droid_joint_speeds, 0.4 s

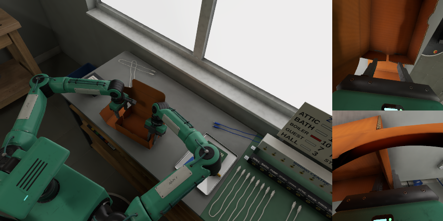R joints 99 28 -108 92 122 -88 62, 522 -108 838, -46 2 -89, -6 -100 1, 24. L joints 91 34 -88 102 91 -92 -27, 576 120 881, 2 0 -100, -100 8 -2, 58. Torso joints 506. Base. Camera 46 -413 1888, 54 26 -80, 47 -88 4

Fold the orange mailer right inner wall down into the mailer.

[-0.02, 0.04, -0.02, 0.02, -0.03, 0.02, -0.01, 0.92, 0.00, 0.00, 0.00, 0.00, 0.00, 0.00, 0.00, 0.47, 0.000, 0.000, 0.000, 0.000]
